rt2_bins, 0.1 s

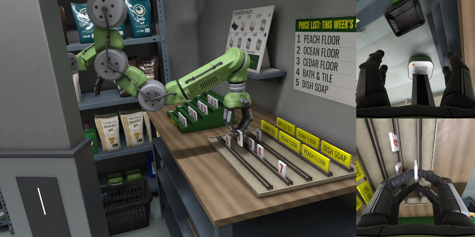R 181 -588 107, 0 0 -100, -40 92 0, 1, tips 19 -7 146, 18 9 146, -18 5 145, -18 -6 145. L 639 102 167, 0 0 -100, 0 -100 0, 126, tips 18 74 147, 18 -74 147, -18 -74 147, -18 74 147. Base. Camera -852 -596 503, 93 20 -31, 18 -98 -9

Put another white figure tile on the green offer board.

0 146 131 132 128 128 128 255 128 128 128 128 128 128 128 128 128 128 128 128 128 128 128 128 128 128 0 128 128 128 128 128 128 128 128 128 128 128 128 128 128 128
